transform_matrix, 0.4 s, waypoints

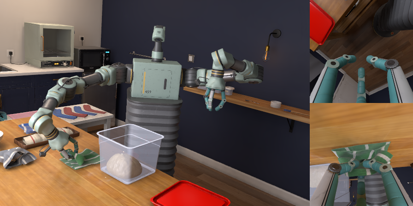R 475 -402 946, -40 50 -77, -92 -15 37, 11, tips 0 -15 146, 12 6 146, -12 6 145. L 424 244 1199, 7 -5 -100, -88 -48 -4, 30, tips 0 23 146, 20 -12 147, -20 -11 147. Base. Camera 1849 -193 1579, -96 11 -25, 9 99 9
right matrix: -0.068 -0.915 -0.397 0.475 -0.851 -0.154 0.502 -0.402 -0.521 0.372 -0.768 0.946; gripper: 0.011; thumb: 0.000 -0.015 0.146; index: 0.012 0.006 0.146; middle: -0.012 0.006 0.145
left matrix: 0.474 -0.878 0.071 0.424 -0.878 -0.477 -0.046 0.244 0.074 -0.041 -0.996 1.199; gripper: 0.030; thumb: 0.000 0.023 0.146; index: 0.020 -0.012 0.147; middle: -0.020 -0.011 0.147
base: 0.000 0.000 0.000

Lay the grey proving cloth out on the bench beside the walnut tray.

right matrix: -0.022 -0.929 -0.371 0.475 -0.853 -0.176 0.490 -0.401 -0.521 0.327 -0.789 0.948; gripper: 0.030; thumb: 0.000 -0.023 0.147; index: 0.020 0.012 0.146; middle: -0.020 0.012 0.146
left matrix: 0.474 -0.878 0.071 0.424 -0.878 -0.477 -0.047 0.244 0.075 -0.040 -0.996 1.199; index: 0.020 -0.011 0.147
base: 0.000 0.000 0.001
